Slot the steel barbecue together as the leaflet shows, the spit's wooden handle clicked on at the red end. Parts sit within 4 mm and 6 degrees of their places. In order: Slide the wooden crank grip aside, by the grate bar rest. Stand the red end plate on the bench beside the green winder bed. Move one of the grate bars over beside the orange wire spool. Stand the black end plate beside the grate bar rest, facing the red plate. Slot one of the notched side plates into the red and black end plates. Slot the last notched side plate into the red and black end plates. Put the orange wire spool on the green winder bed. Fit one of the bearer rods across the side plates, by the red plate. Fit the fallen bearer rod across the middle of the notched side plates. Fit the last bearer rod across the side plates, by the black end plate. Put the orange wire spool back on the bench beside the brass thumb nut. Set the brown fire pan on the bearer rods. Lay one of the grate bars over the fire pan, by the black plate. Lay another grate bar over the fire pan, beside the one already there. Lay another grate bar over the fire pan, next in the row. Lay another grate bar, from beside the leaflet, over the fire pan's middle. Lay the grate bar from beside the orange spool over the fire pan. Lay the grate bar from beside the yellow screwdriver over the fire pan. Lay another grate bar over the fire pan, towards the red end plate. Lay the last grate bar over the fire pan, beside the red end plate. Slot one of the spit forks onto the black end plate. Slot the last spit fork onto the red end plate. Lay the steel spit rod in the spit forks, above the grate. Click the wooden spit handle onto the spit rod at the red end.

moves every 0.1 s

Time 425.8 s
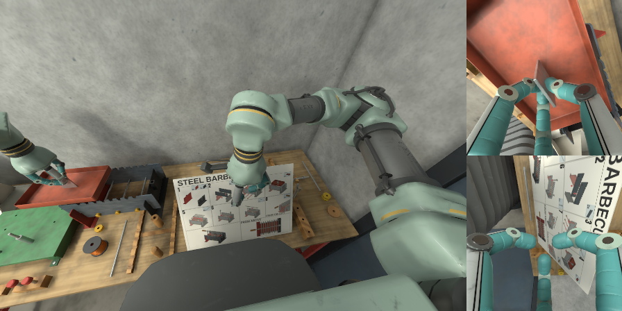C546 R508600309499600500540500592024t500480632i517510633m483510632e575550330 L346622334500600500487500599000t500509646i505496646m495496646e366560266

L503496499
hold
L504496499
L512496501
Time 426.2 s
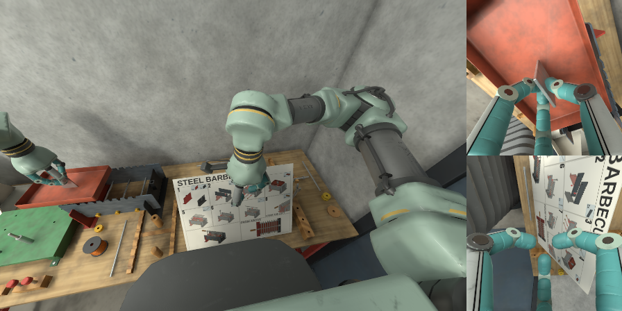C546 R508600309499600500540500592024t500480632i517510633m483510632e574550330 L346622334500600500487500599000t500509646i505496646m495496646e366560266

L522496504
L537497508501499500500
L547497511
L553497512
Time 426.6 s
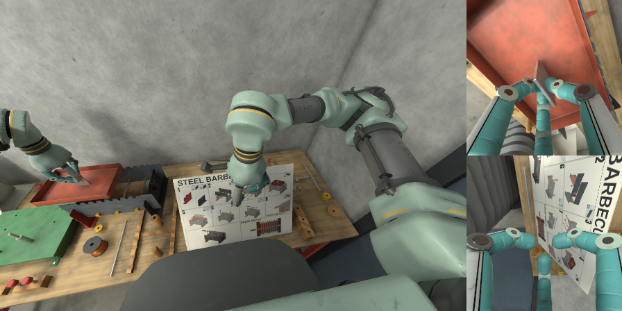C546 R508600309499600500540500592024t500480632i517510633m483510632e575550330 L359623338500600501486499599000t500509646i505496646m495496646e366561266

L554496513
L554497512
L551499512501499500500
L538506508
